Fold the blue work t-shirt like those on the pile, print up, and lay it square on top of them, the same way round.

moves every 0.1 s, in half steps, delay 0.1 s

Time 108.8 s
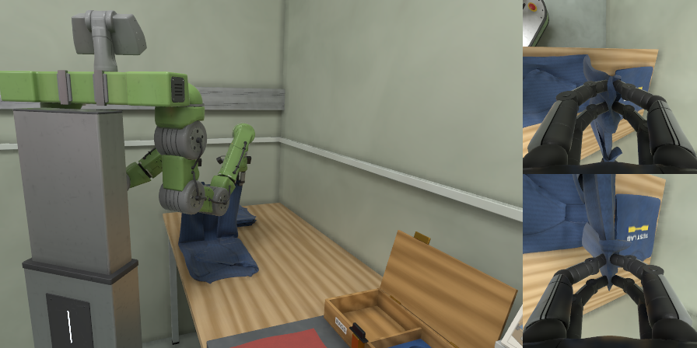C511 R473580621482588544468452582001t519491644i518508644m482509645r482492644e460576541 L426580603483588544468453582001t518511645i518493643m482493644r482510645e376562545

R516542451490500497500 L515544449490500497500
R516546451490500497500 L516546451490500497500
R515548452490500497500 L516548451490500497500
R515548452492500496500 L516548451492500496500
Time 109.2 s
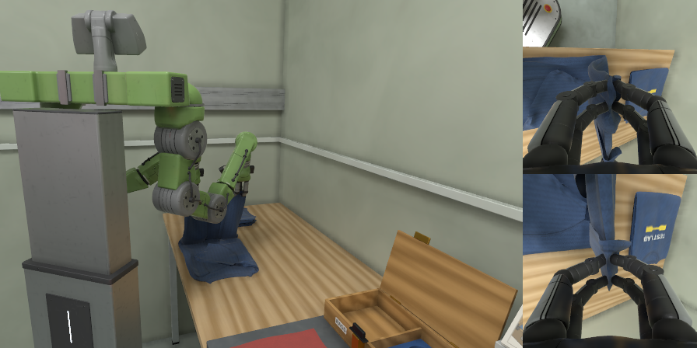C511 R477589611485591539467458584001t519491645i518508644m482509645r482492644e458579532 L430589593485591539468458585001t518511645i518493644m482493644r482510645e375565542

R516548451492500496500 L515548452492500496500e495522489
R516546451492500496500 L515546452492500496500e495516489
R515546452490500497500e487508465 L515546452492500496500e495510489
R515544452490500497500 L516544451492500496500e496510491
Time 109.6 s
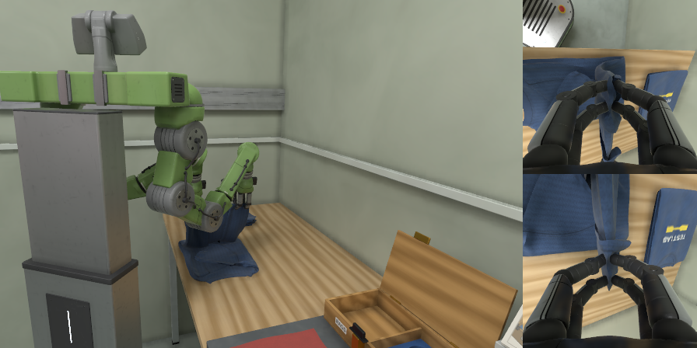C511 R481600601487593534466463587001t519491645i518508644m482509645r482492644e455583524 L434600583487593534467463587001t518511645i518493644m482493644r482510645e374569540

R515546452490500497500 L516546451490500497500e496514491
R516548451492500496500 L515548449490500497500e499516491
R518548450492500496500 L516546451492500496500e499516491
R517548448492500496500 L516548451492500496500
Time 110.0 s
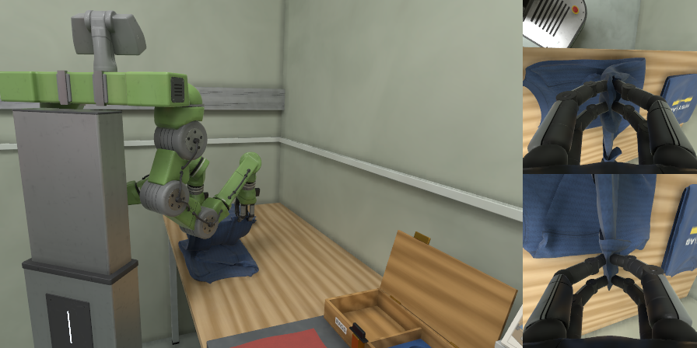C511 R484609591489595529465469589001t519491645i518508644m482509645r482491644e452586518 L438609573488595529466469589001t518511645i518493644m482493644r482510645e373572538

R516548451490500497500e480504470 L516548451491500494500
R514546455490500497500e484504475 L515546452491500494500e499518496
R513546456490500497500 L514546455492500496500
R512542459492500496500 L511544460492500496500
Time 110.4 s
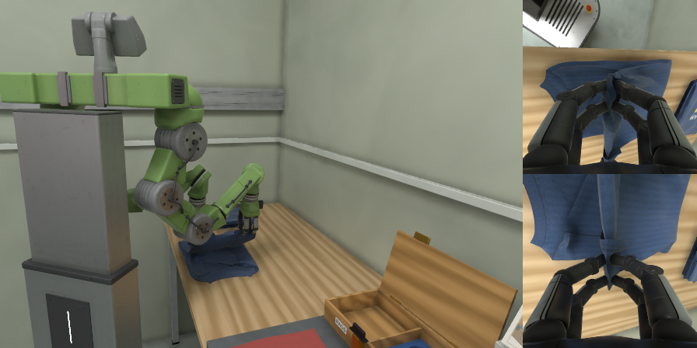C511 R488620581490597523465475590001t519491645i518507644m482509645r482491644e449588512 L442620563491597523465475590001t518510645i518493644m482493644r482510645e374576536

R510540463492500496500 L511538465492500496500
R509536469492502496500 L509534469492500496500i500529482
R509532471 L509532471
R507530472496500498500 L507530472495502496500
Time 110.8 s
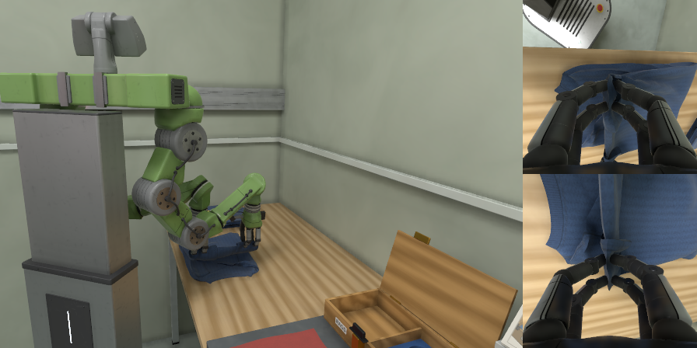C511 R491628574493598518464481591001t519491645i518507644m482509645r482491644e446590508 L445628555492598518464480591001t518510645i518493644m482493644r482510645e374580535

R507528475496500498500 L506530474
R505528476496500498500 L505528476496500498500
R506524478496500498500r500531481 L506526478496500498500
R504524482496500498500 L504524482496500498500
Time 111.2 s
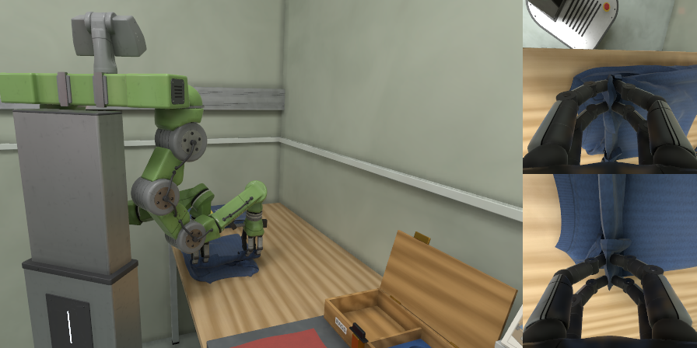C511 R493635569494599515464483592001t519491645i518507644m482509645r482491645e444592506 L447635550494599516465483592001t518510645i518493644m482493644r482510645e375583534

R504520485496500498500 L504520485496500498500
R500512490e498500497 L500512490e500516500
R499502496499500498500
hold
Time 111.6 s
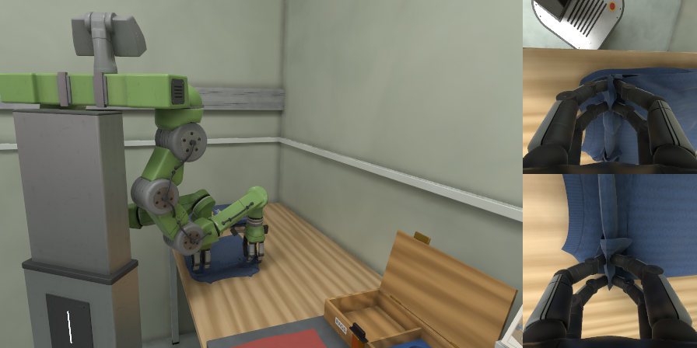C511 R494639566494599513464486592001t519491645i518507644m482509645r482491645e443593505 L448639547494599513464486592001t518510645i518493644m482493644r482510645e375586534

R497498500
hold
hold
hold
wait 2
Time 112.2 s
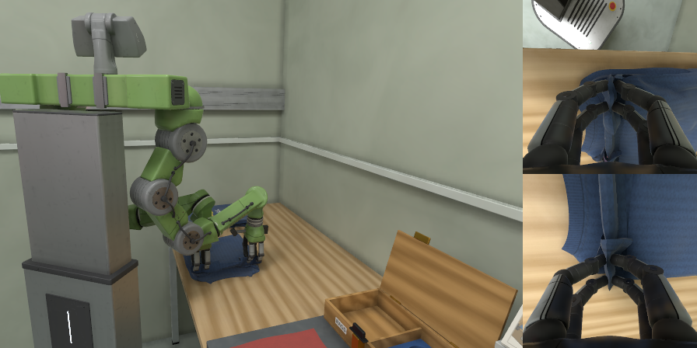C511 R494639566495599513464486592001t519491645i518507644m482509645r482491645e443592505 L448639547494599513464486592001t518510645i518493644m482493644r482510645e375586534

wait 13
R498498497499500498500t500520489i500473483m500471482r500529482 L499498498499500498500t500479489i500527484m500528483r500470482
Rt500519490i500475485m500473484r500527484 L499498498496500498500t500481490i500525486m500526485r500472484
R498498497496500498500t500514494i500481491m500480490r500521490 L498500497496500498500t500486493i500518490m500519490r500479489
R497498500494500499500t500502499i500496499m500495498r500505498 L496500498496500498500t500497498i500503498m500504498r500494497
R497498500496500498500t500494501i500509502m500507501r500493501 L498498497496500498500t500506501i500491502m500492502r500506501
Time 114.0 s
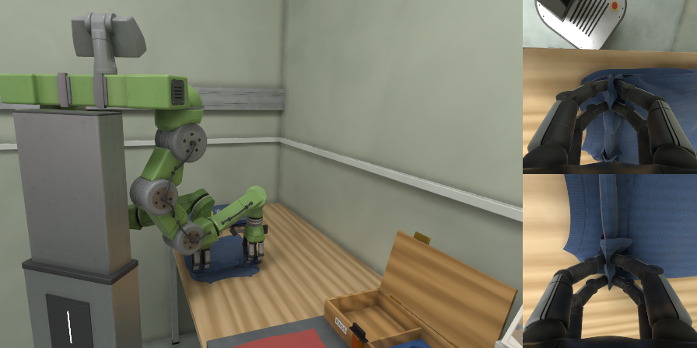C511 R494639565496599511464488593001t519490645i518508644m482509645r482491645e443592505 L448639547496599511464488593002t518511645i518493644m482492644r482510645e375587534

R498498497496500498500t500494501i500508502m500507501r500494501 L498498497496500498500i500491502m500491502
R498498497496500498500t500490502i500514502m500512502r500488502 L498498497496500498500t500510502i500487503m500486502r500512502
R498498497496500498500t500496501i500506501m500506501r500495501 L496500498496500498500t500504501i500494501m500493501r500506501
R497498500496500498500t500493500i500507500m500507500r500493500 L496498498496500498500t500506500i500493500m500493500r500507500
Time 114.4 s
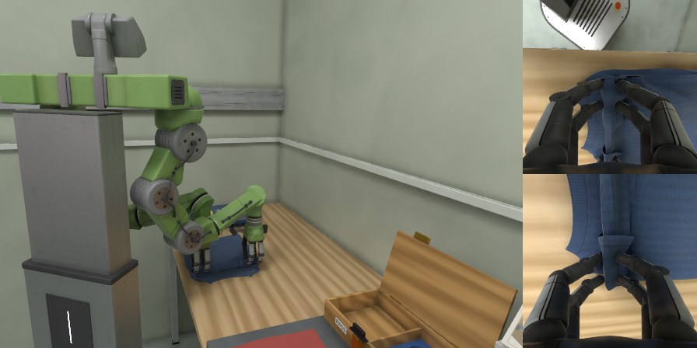C511 R494639565497600508464491593021t519481647i518518647m482518647r482482647e444592505 L448639546497600508464491593022t518519647i518481647m482481647r482518646e374587534

R498498497496500498500t500498500i500502500m500502500r500498500 L497498500496500498500t500502500i500498500m500498500r500502500
R498498497496500498500t500494500i500506500m500507500r500493500 L499498498496500498500t500506500i500494500m500494500r500506500
R496498498496500498500t500498500i500503500m500503500r500497500 L498500497496500498500t500503500i500497500m500498500r500503500
R496498498496500498500t500493500i500507500m500507500r500493500 L498498497496500498500t500507500i500493500m500493500r500507500
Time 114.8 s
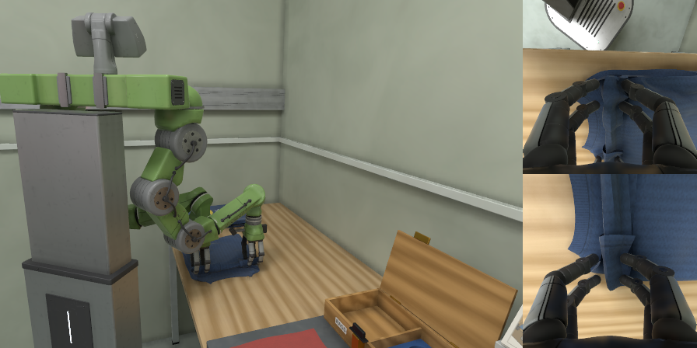C511 R494639564498600505464494593032t519476647i518524647m482524647r482476647e444592506 L448639546498600505464494593032t518524647i518476647m482476647r482524646e373587534

R498498497496500498500t500498500i500502500m500502500r500498500 L496498498496500498500t500502500i500498500m500498500r500502500
R498498497496500498500t500494500i500507500m500507500r500494500 L498498497496500498500t500506500i500494500m500493500r500507500
R499498498496500498500t500498500i500502500m500502500r500498500 L498498497496500498500t500502500i500498500m500498500r500503500
R497498500496500498500t500493500i500507500m500507500r500493500 L499498498496500498500t500507500i500493500m500493500r500508500
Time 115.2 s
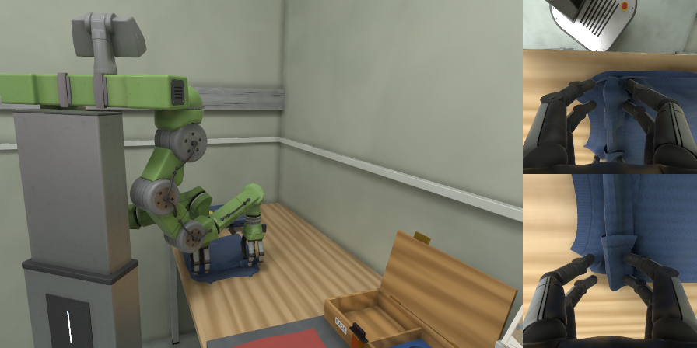C511 R494639564500600502464498593043t519470647i518529647m482529647r482471647e444591506 L448639545499600502464498593043t518530647i518471647m482470647r482529647e372588535

R497498500497500500500t500494500i500506500m500506500r500494500 Li500494500m500494500
R498498497497500500500 L497500500497500500500
Rr500497500 Lt500502500
hold
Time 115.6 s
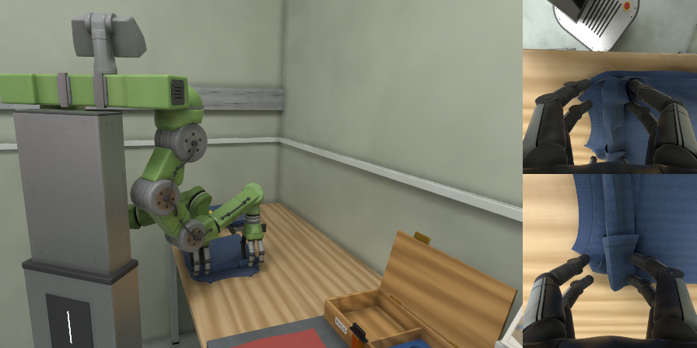C511 R494639564500600500464500593054t519464647i518535647m482535646r482465647e445591506 L448639545500600500464500593054t518535647i518465647m482465647r482535646e372588535

R497498500
hold
hold
R497498500
hold
hold
R497498500
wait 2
R498482501500496500500 L497480500
R497464502500492500500 L497464502
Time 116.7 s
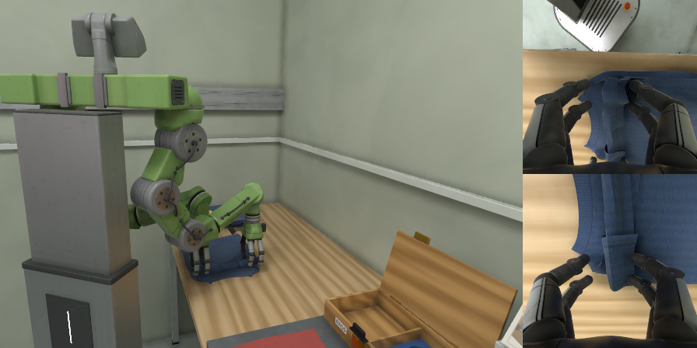C511 R494638564500600500464500593055t519464647i518535647m482535646r482464647e445591506 L448639545500600500464500593055t518536647i518465647m482464647r482536646e372588535

R495456504500490500500 L497456502
R496458505500490500500 L495460504
R495464506500490500500 L495466506
R496470508500488500500 L496472508
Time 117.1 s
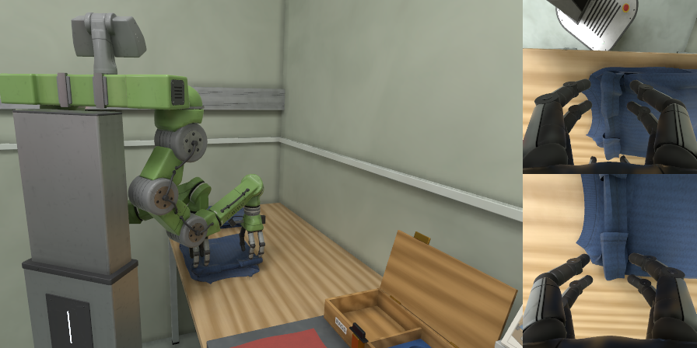C511 R494630565500600500457500590055t519464647i518535647m482535646r482464647e446588508 L447630546500600500464500593055t518536647i518465647m482464647r482536646e373585535

R494478509500478500500 L494478509
R494484512498468501500 L494484512m500501500
R493488515497462500500 L491488514
R493486518497460500500 L490488517497500500500
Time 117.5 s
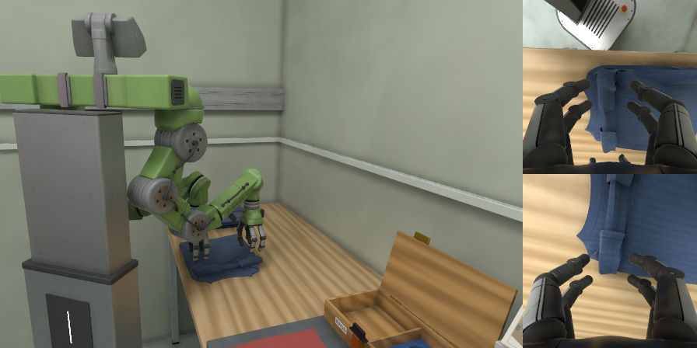C511 R493626567499600499442500582055t519464647i518535647m482535646r482464647e447585509 L446626549500600500464500593055t518536647i518465647m482464647r482536646e373583536

R490486520500460500500 L491486521
R489488523500460500500t500501500i500499500m500499500r500501500 L490488524t500499500i500501500m500501500r500499500
R490488527500460500500 L489490525
R488488528498460501500 L488490528500500500500
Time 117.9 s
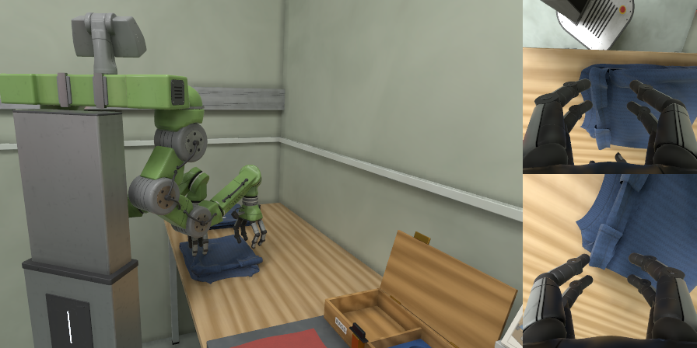C511 R491624572500600498421501561055t519464647i518535647m482535646r482465647e448582512 L445624553501600499464502593055t518536647i518465647m482465647r482535646e372582537

R487490529498462501500 L487490529499500498500
R488490531500462500500t500501500i500499500m500499500r500501500 L486490532t500499500i500501500m500501500r500499500
R486490532500460500500 L486492532
R486490532498460501500 L486492532498500501500
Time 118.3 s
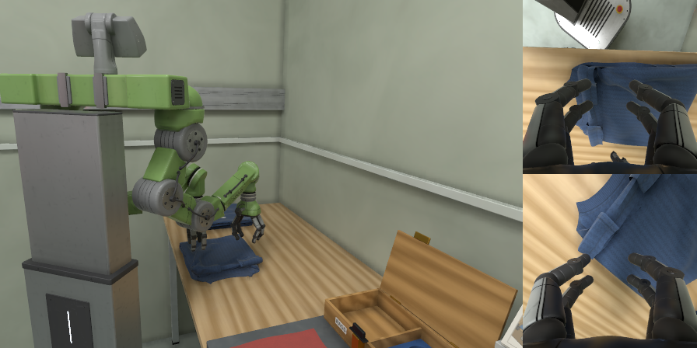C511 R489622578500600497407501537053t519465647i518534647m482534647r482465647e450579516 L443622560501600498464503593053t518535647i518465647m482466647r482535646e371581539

R486492532498460501500 L488492534
R488492534500460500500t500501500r500501500 L486494535t500499500i500501500m500501500r500499500
R488494534500460500500 L486496535499500498500
R486494532500462500500 L486494532
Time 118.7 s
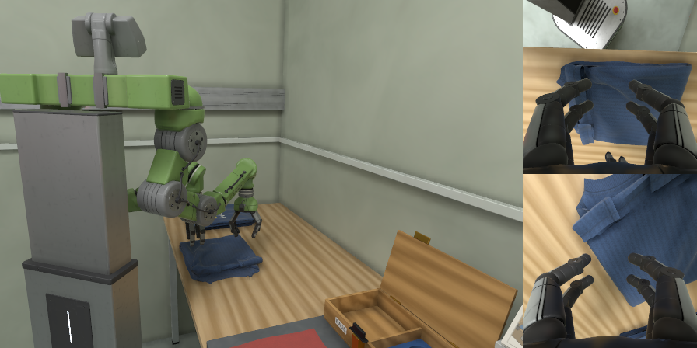C511 R487621586501600496400501509052t519466647i518534647m482534647r482466647e452576521 L440621567501600497464504593052t518534647i518466647m482466647r482534647e371579541

R485494531500462500500 L486494532
R487496529500460500500i500499500m500499500r500501500 L488496531500500500500
R487496529500460500500 L487498529
R488498528498462501500 L488498528
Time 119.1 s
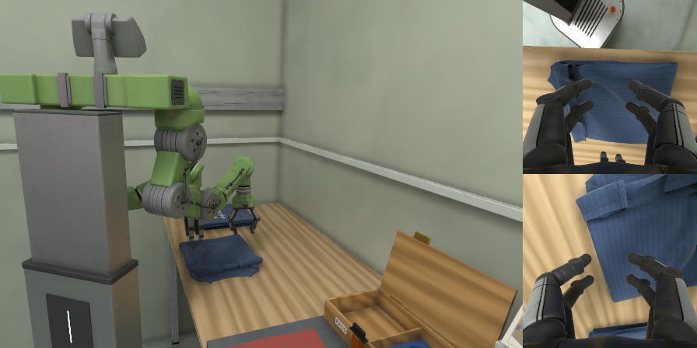C511 R484620592501600495402500480051t519466647i518534647m482534647r482466647e453574526 L438620574502600496464505593051t518534647i518466647m482467647r482534647e371578543

R487498527498460501500 L488498528499500498500
R487498527500460503500 L489500525
R488498524498460504500 L489500525497500500500
R488500524497460502500 L489502525
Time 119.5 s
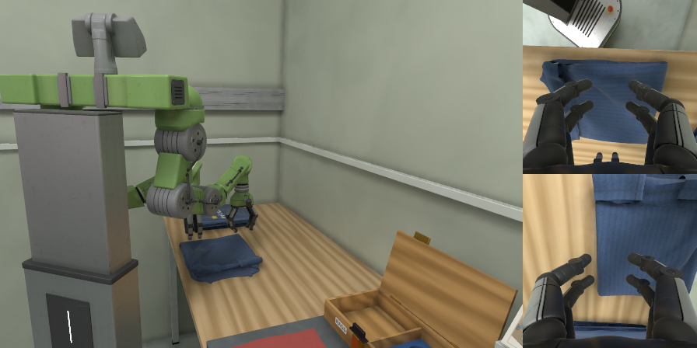C511 R482620598501600494411498453051t519466647i518533647m482533647r482467647e454572530 L436620580502600494464506593051t518534647i518466647m482467647r482534647e370578545

R488502524498460501500 L490502524
R488502524500460503500 L489504525499500498500
R488502524498460504500 L490502524
R488504524497460502500 L490504524499500498500
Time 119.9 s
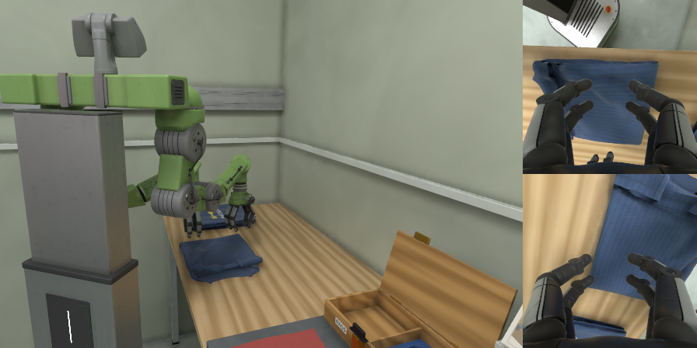C511 R480621603501600492429495430051t519466647i518533647m482533647r482467647e454570535 L434621586503600493464508593051t518534647i518466647m482467647r482534647e371578547

R488504524498460501500 L490504524
R488506524500460503500 L489506525497500500500
R488506524498460504500 L488506524
R487506522498460504500 L490508524
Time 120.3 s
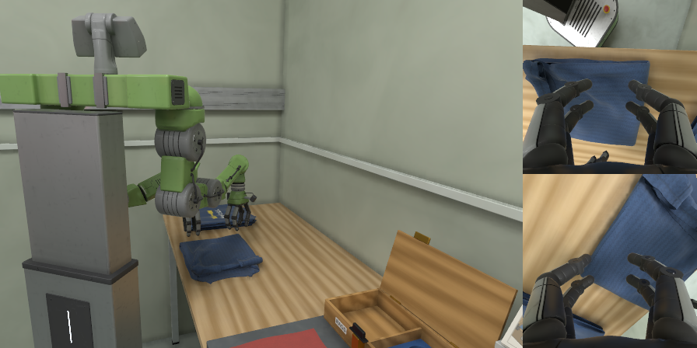C511 R477622609501600491452492413051t519466647i518533647m482533647r482467647e454568540 L432622591503600491464509593051t518534647i518466647m482467647r482534647e371578549

R487506522498460504500e499484523 L490508524499500498500
R487508522500460503500 L489508523
R488510521498460501500 L489510523499500498500
R488512521498460501500 L489512523
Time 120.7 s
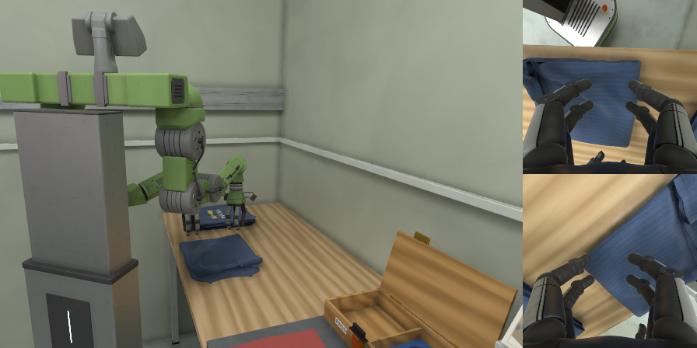C511 R475624614502599489479490403051t519466647i518533647m482533647r482467647e454565545 L430624596504599490464511593051t518534647i518466647m482467647r482534647e371578552

R487508522498460504500 L490510524497500500500
R487510522498462504500 L492510523
R487512522500460503500 L490514524
R487512522500460503500 L492514523499500498500
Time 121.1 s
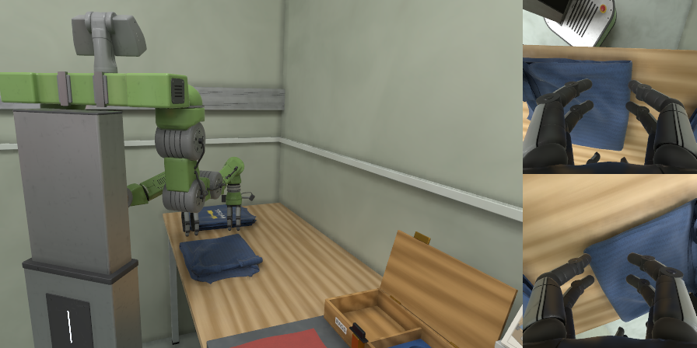C511 R473627618503599487508487401051t519466647i518533647m482533647r482467647e454564550 L429627601504599488464512593051t518534647i518466647m482467647r482534647e372578555

R487514519497460502500 L491514521
R487512519497462502500 L490512520499498498500
R491508511500476503500 L494508512
L498502504
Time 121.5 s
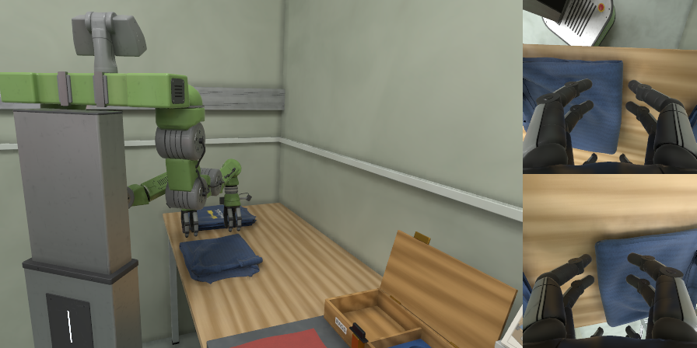C511 R470630623505599486535485407051t519466647i518533647m482533647r482467647e453562555 L427630606505599487464514592051t518534647i518466647m482467647r482534647e372579557

R500498497502500499500
hold
hold
hold
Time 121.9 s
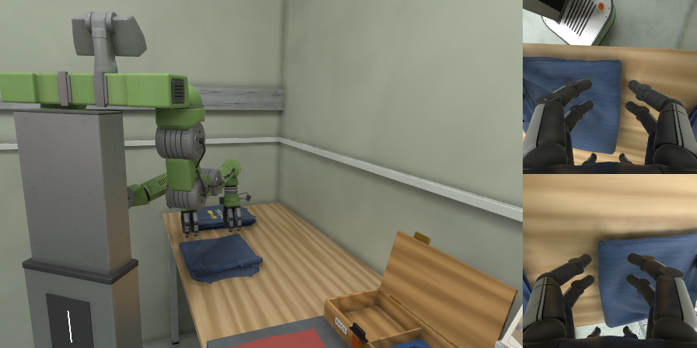C511 R470630623505599487536486408051t519466647i518533647m482533647r482467647e453562555 L427630606505599487464514592051t518534647i518466647m482467647r482534647e372579557

hold
R494512499 L497512500
R490524500 L494524499
R490530500 L494530499
R491528501 L494528499
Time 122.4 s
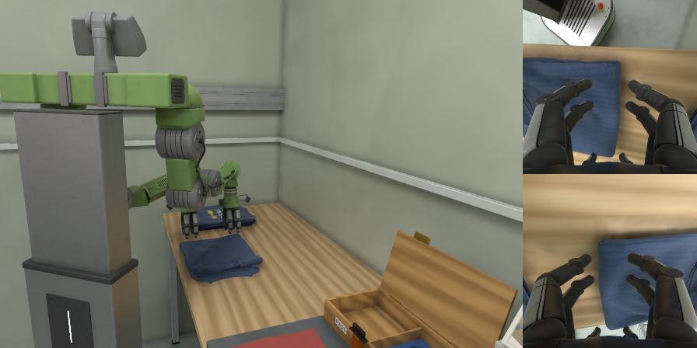C511 R469633623505599486536486408051t519466647i518533647m482533647r482467647e453564556 L427633606505599487464514592051t518534647i518466647m482467647r482534647e372580557

R493526500 L496526498
R494522499 L498522497
R496520498 L499520498
R499518498 L499518498
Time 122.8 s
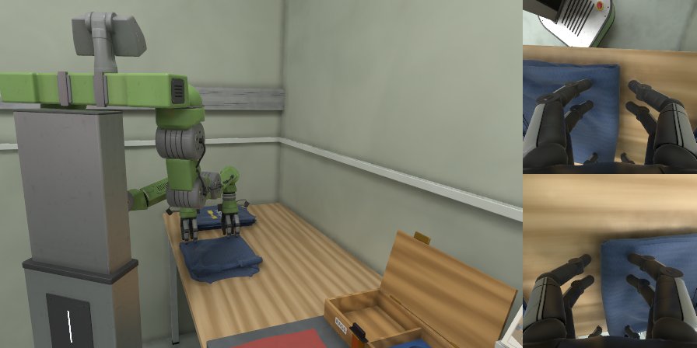C511 R468638624505599486536486408051t519466647i518533647m482533647r482467647e452566556 L426638606505599487464514592051t518534647i518466647m482467647r482534647e371582557

R500516497 L500516500
R500514497 L499514498
R499514498 L499514498
R499512498 L499512498
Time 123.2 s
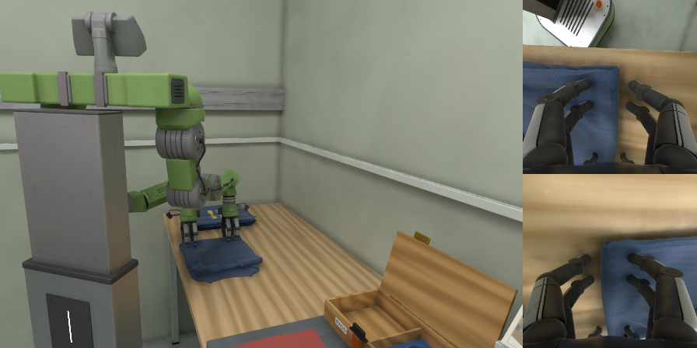C511 R468642624505599487536486408051t519466647i518533647m482533647r482467647e452568556 L426642606505599487464514592051t518534647i518466647m482467647r482534647e371584557

R499510498 L499512498
R499508498 L497510500
R499504498
Li500501500
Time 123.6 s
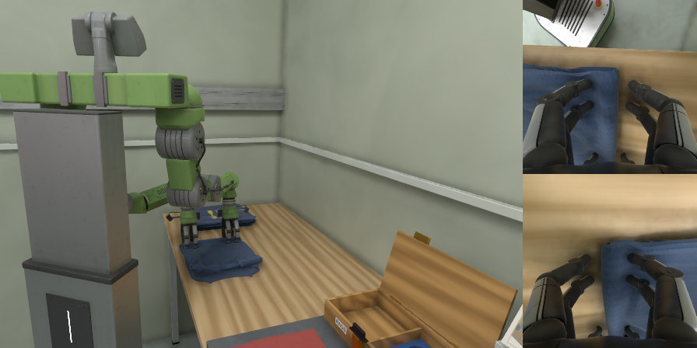C511 R468644624505599487536486408051t519467647i518534647m482533646r482467647e452568557 L426644606505599487464514592051t518533647i518466647m482467647r482533646e371584557

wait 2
R501504494t500503499i500495499m500496499r500504499 L499504496t500497499i500504499m500504499r500496499
R501502492t500510498i500486497m500486497r500514497 L500504493t500490498i500515497m500515497r500486497
R500502490t500519495i500473492m500474493r500526492 L501502492t500481495i500528492m500528492r500473492
R500500493t500526491i500463485m500464486r500536485 L501500492t500480494i500530490m500529490r500472491
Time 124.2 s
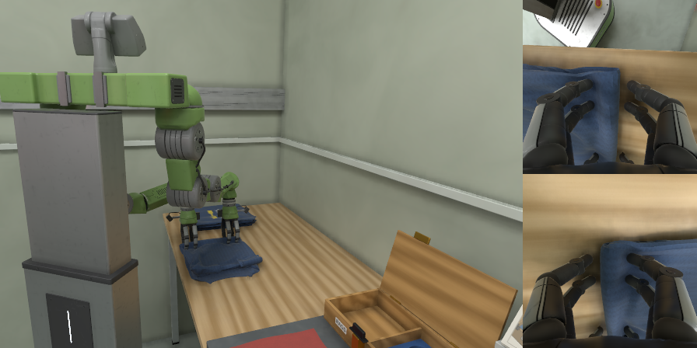C511 R468644623505599487536486408043t519471646i518530646m482529645r482472646e452569556 L426644606505599487464514592043t518529646i518470646m482471646r482528645e371585557

R501500494t500520493i500473490m500474490r500526490 Lt500487496i500519494m500518494r500483495
R502500493t500509498i500488497m500486496r500513497 L500502493t500496500i500505500m500506499r500495500
R501500492t500503500i500496500m500493498r500506499 L500500493t500500502i500499502m500501501r500500502
R501502492t500496503i500506504m500503502r500496503 L500500493t500505503i500493504m500495503r500506504
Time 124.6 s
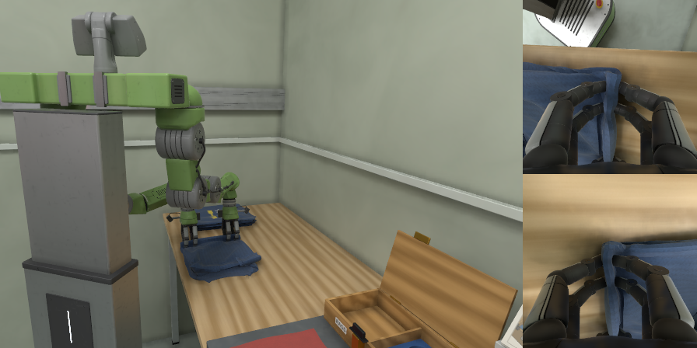C511 R469644622505599487536486408005t519488642i518508640m482512642r482490641e452569555 L427644605505599487464514592008t518514642i518490641m482488642r482511641e371585556

R501502492t500491504i500513506m500510504r500488505 L500500493t500508503i500488504m500490504r500510504
R501502492t500493503m500509504 Lt500505503i500490504m500492504r500507503
R501502492t500495502i500510504m500508503r500491503 L501500494i500492503m500493503
Rt500502501i500503502m500502502r500500501 L501502494t500499501i500498502m500498502r500499501
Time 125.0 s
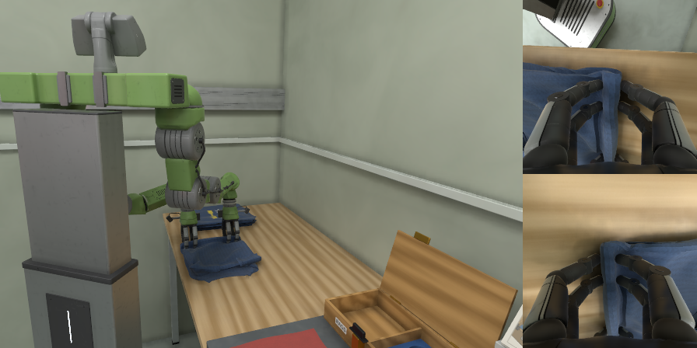C511 R469644621505599487536486408021t519480646i518517645m482518646r482481646e452569554 L427644604505599487464514592024t518521646i518482645m482482645r482520646e371585556

R501502492t500506498i500493498m500493498r500509497 L502502493t500495498i500505499m500505499r500493498
Rt500514495i500481493m500481493r500521492 L501502494t500485494i500519493m500519493r500480492
Rt500521491i500471486m500471486r500530486 L501502494t500477490i500530486m500530485r500469485
R500502497t500518492i500475487m500475487r500525488 Lt500480490i500529485m500529484r500472485
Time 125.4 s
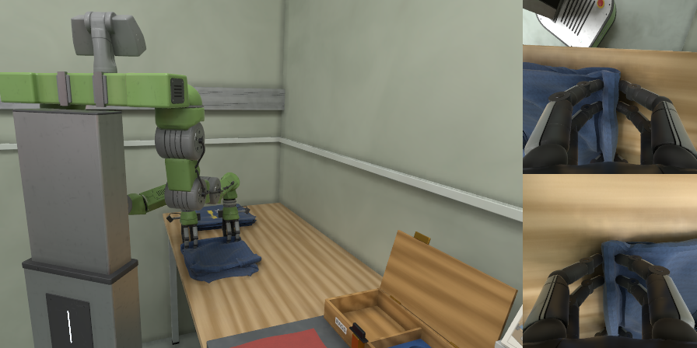C511 R469644620505599487536486408010t519486645i518512644m482513644r482487644e452570554 L427644603505599487464514592012t518515645i518487644m482487645r482513644e371585555

Rt500512495i500481491m500479491r500518492 Lt500485493i500521489m500524488r500477489
Rt499508497i500485494m500484494r500513495 Lt500489496i500516493m500519492r500482493
R498502497t499509496m500483493r500515494 Lt500488495i500518492m500520491r500481492
Rt500511495i500482492m500481491r500517492 L499500496t500486494i500521490m500523488r500478489
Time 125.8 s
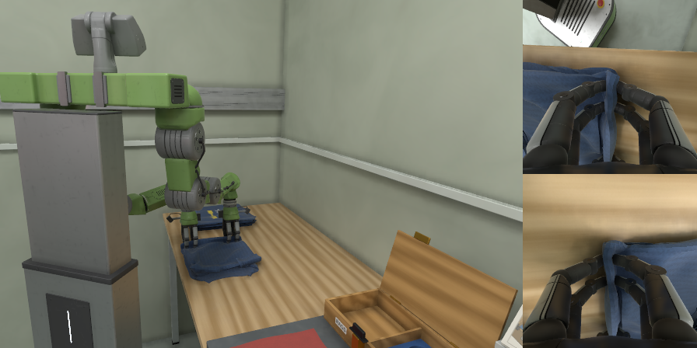C511 R469644620505599487535486408004t519489644i518509644m482511644r482490643e452570553 L427644603505599487464514592004t518511644i518491643m482490644r482510644e371585555

R499502496i500483492r500517492 Li500520491m500522489r500479490
Rt500510496i500484493m500482492r500516493 Lt500487495i500518492m500520490r500481491
Rm500483492r500515493 Lt500489495i500516492m500518491r500482492
Rt500512495i500481491m500479490r500519491 Lt500486494i500519491m500521490r500480491
Rt500519490i500472483m500471483r500528484 L499502496t500482492i500524487m500526486r500474487
R499504496t500520489i500471482m500469482r500529483 Lt500480490i500527484m500529483r500472484
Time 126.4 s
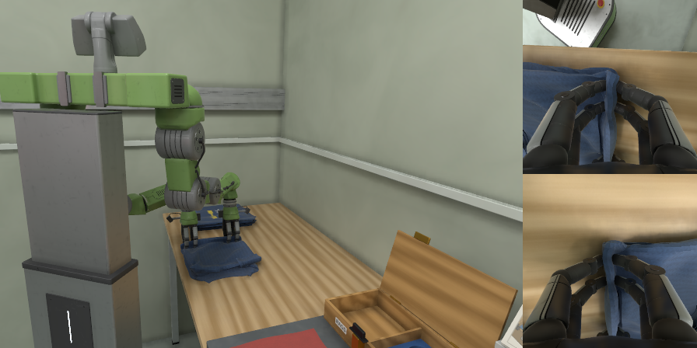C511 R469644620505599487536486408004t519489644i518509644m482511645r482490644e452570553 L427644603505599487464514592004t518511645i518491644m482490644r482510644e371585555

Lt500479489i500529483m500531482r500470483
Rt499520490 Lt500479488i500530482m500531481r500469482
hold
Lm500531481
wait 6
R498490497501498502500 L500490497503500500500
R498476497504498502500 L499476498504500502500
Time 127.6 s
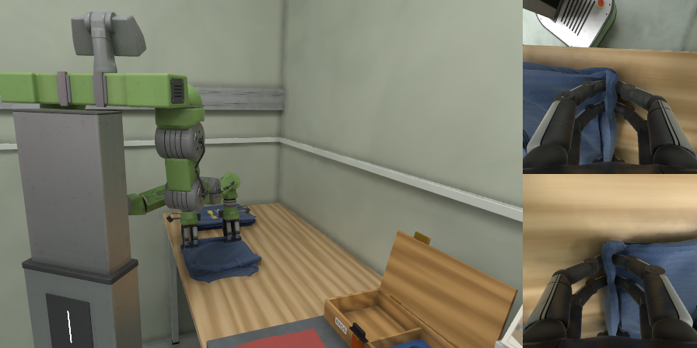C511 R470644620505599487535486408003t519490644i518509644m482511644r482491643e452570553 L427644603505599487464514592003t518510645i518491644m482490645r482510644e371585555

R499468498507500502500 L499468498507502502500
R498464501507500502500t500520489i500471482m500469482r500529483 L497464500507502502500
R498464501507500502500 L497464500507500502500
R497466500505500504500 L498464501505498504500
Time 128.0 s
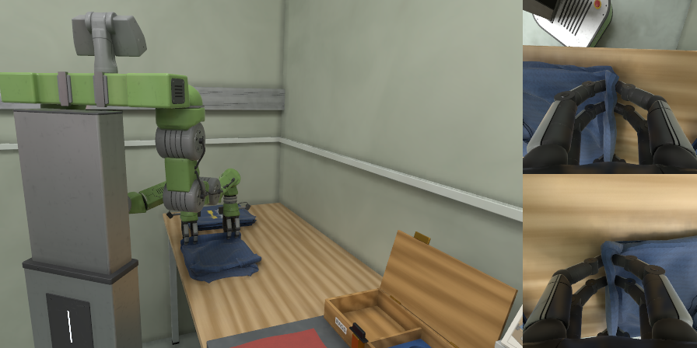C511 R469638620504600491536490407002t518490644i518508644m482511644r482491643e452569550 L427639603504600491464509593003t518510645i518491644m482490645r482510644e371584554

R498466501505500504500 L500466503505500504500
R498466501505500504500 L498466501507500502500
R498464501506500501500 L498466501507500502500
R497464500506500501500 L497466500
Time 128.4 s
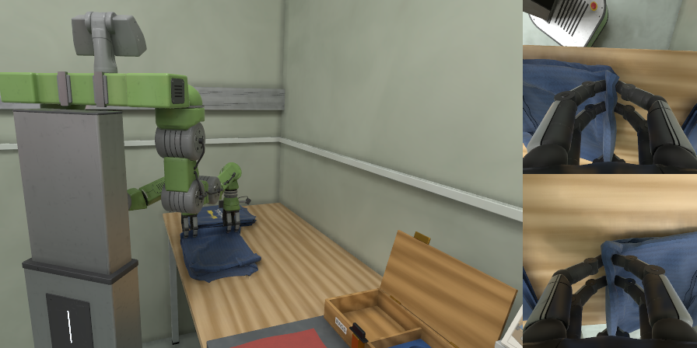C511 R469632621501600495536495407002t519490644i518508644m482511645r482491644e452568548 L427632603502600496464505593003t518510645i518491644m482490645r482510644e371581553

R497466500507500502500 L498466501504500502500
R498468501 L497468502507500502500
R498480501504500502500 L498478501
R498490501
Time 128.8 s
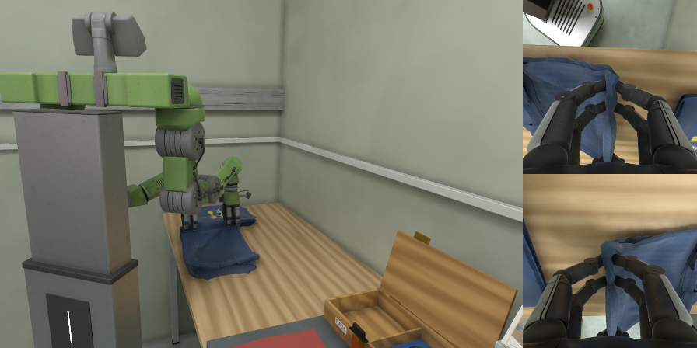C511 R469625621500600499536499407002t519490644i518508644m482510644r482491644e452566546 L427625604500600500464501593003t518510645i518491644m482490644r482510644e371579553

R499498498500500500500
hold
hold
hold
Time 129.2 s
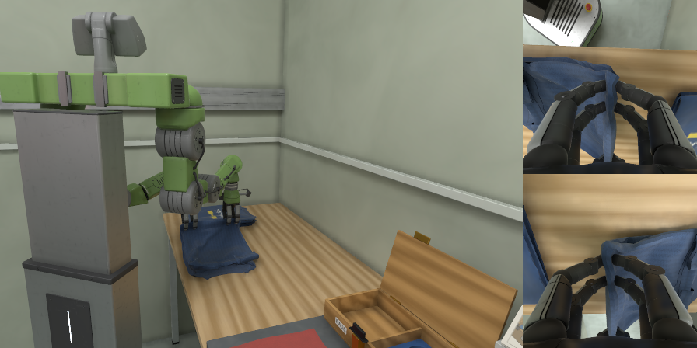C511 R469624622500600500536500407002t519490644i518508644m482510644r482491644e452566546 L427624604500600500464500593003t518510645i518491644m482490644r482510644e372578553

hold
R495480506507498502500e500488500 L495478506507498502500e501502502
R492460516511496505500 L492458516511498505500
R493448520514498505500 L491448521514498505500
R491448519514500505500 L491450521515500507500
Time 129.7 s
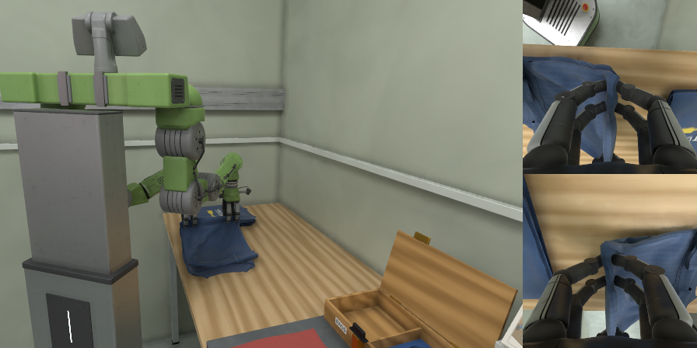C511 R468620623498600504537504407002t519490644i518508644m482510644r482491644e452564546 L426620606499600504463496593003t518510645i518491644m482490644r482510644e372578553

R491450519515500507500 L493450520515500507500
R493450520515500507500 L493450520514500505500
R494450519515500507500 L490452520514500505500
R493450518514502505500i500471483 L490452520515500507500
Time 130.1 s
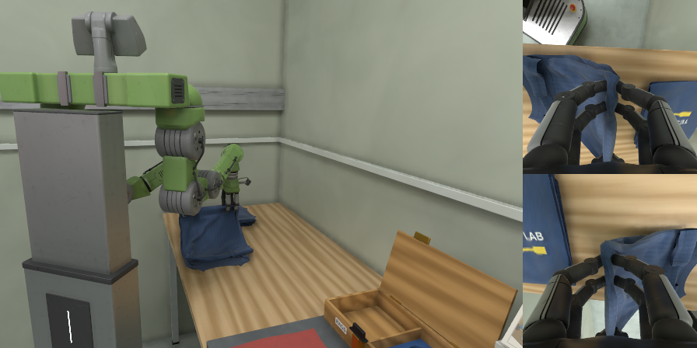C511 R467610628494599514537515408002t519490644i518508644m482510644r482491644e453562545 L425610611495599514463485592003t518510645i518491644m482491644r482510645e374573554

R493450518514502505500 L491450519515502507500
R491450519514500505500t500521489 L494450519514502505500
R493452518514500505500r500530482 L493452518514500505500
R492452516514500505500 L491452519514500505500
